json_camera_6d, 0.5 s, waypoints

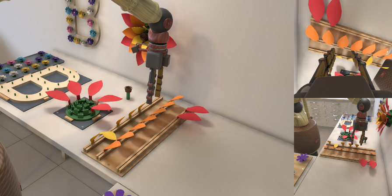R 20 -11 1063, -9 88 46, -29 42 -86, 57. Base. Camera 647, 6 -86 -51
{"arm": {"position": [0.020, -0.011, 1.063], "rotation": [0.952, 0.213, -0.222, -0.294, 0.420, -0.858], "gripper": 0.057}, "base": [0.000, 0.000, 0.000]}

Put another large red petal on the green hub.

{"arm": {"position": [0.135, 0.021, 1.077], "rotation": [0.952, 0.229, -0.202, -0.287, 0.443, -0.850], "gripper": 0.057}, "base": [0.000, 0.000, 0.000]}
